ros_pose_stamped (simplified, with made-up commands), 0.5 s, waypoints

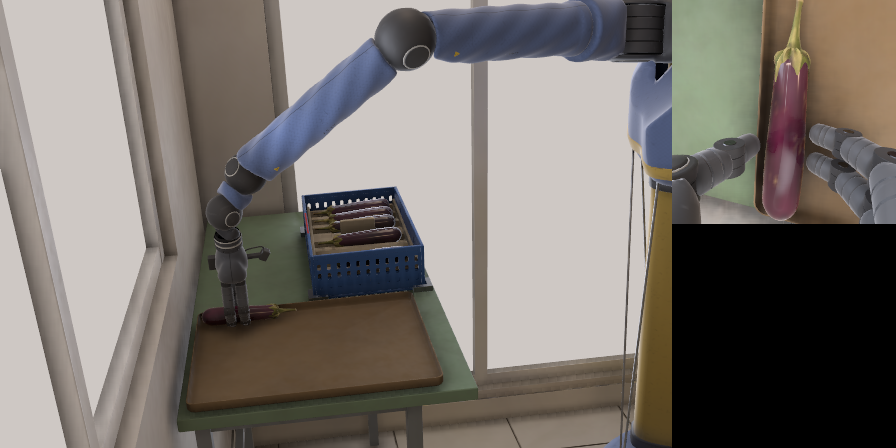R 524 -1053 889, -19 -9 -98, 89 41 -21, 46, tips 0 -35 176, 15 34 178, -15 34 178. Base. Camera 2005 -266 1765, -87 -31 -38, -31 95 -7
pose: {position: {x: 0.5236, y: -1.0526, z: 0.8891}, orientation: {x: -0.537, y: -0.837, z: 0.087, w: 0.056}}
gripper: {position: 0.0463}
thumb: {thumb_x: 0.0000, thumb_y: -0.0349, thumb_z: 0.1763}
index: {index_x: 0.0152, index_y: 0.0339, index_z: 0.1779}
middle: {middle_x: -0.0152, middle_y: 0.0339, middle_z: 0.1779}
base: {forward: 0.0000, left: 0.0000, turn_left: 0.000}

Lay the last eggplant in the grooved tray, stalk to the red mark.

pose: {position: {x: 0.5243, y: -1.0531, z: 0.8883}, orientation: {x: -0.537, y: -0.837, z: 0.087, w: 0.055}}
gripper: {position: 0.0341}
thumb: {thumb_x: 0.0000, thumb_y: -0.0283, thumb_z: 0.1763}
index: {index_x: 0.0152, index_y: 0.0258, index_z: 0.1779}
middle: {middle_x: -0.0152, middle_y: 0.0268, middle_z: 0.1778}
